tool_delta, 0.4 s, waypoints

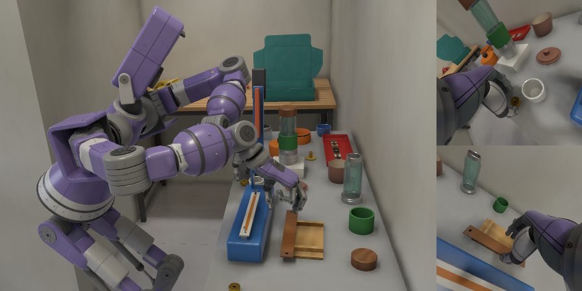R 133 584 1033, -1 100 0, 98 1 -22, 44, tips 15 17 124, 24 76 125, 6 76 125, -10 40 66. L 44 639 1359, 0 100 1, -67 0 -74, 42, tips 15 -18 125, 24 -75 125, 7 -75 125, -10 -41 66. Base. Camera 682, -2 37 93, 100 6 0

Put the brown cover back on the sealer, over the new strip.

R500515552499500499501t500502500m500499500r500500500 L500500499500500500500t500500500i500500500r500500500 B500500500
